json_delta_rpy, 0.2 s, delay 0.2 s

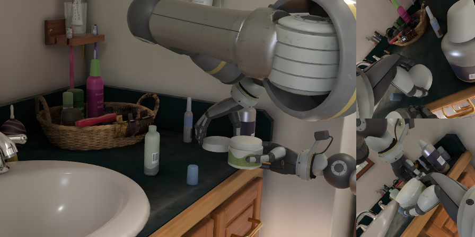R 448 44 920, 35 94 -2, 94 -35 0, 64, tips 12 2 104, 18 78 105, 3 78 105, -11 78 102, -23 75 92. L 550 41 918, 0 0 -100, -78 -63 0, 65, tips 13 -3 105, 18 -80 105, 3 -80 105, -11 -76 102, -23 -75 91. Camera -510 802 1318, 82 -50 -26, -51 -86 4

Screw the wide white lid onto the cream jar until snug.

{"right": {"position": {"x": 20.2, "y": -1.5, "z": 10.2}, "grip": 0.61}, "left": {"position": {"x": -7.0, "y": -3.5, "z": 38.8}, "rotation": {"roll": 0.4, "pitch": 0.5, "yaw": 4.5}, "grip": 0.62}}
